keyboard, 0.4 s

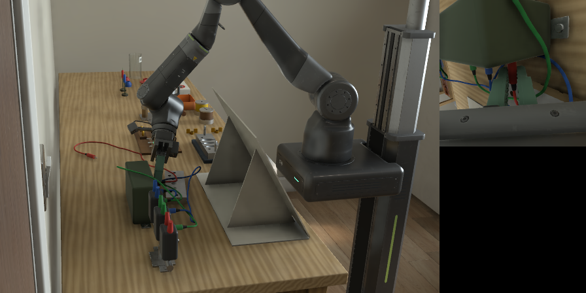R -140 641 1423, -5 69 -72, -18 71 69, 11. Base. Camera 692, 1 36 93, 100 -4 0

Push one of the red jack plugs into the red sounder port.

> a6 s1 x10
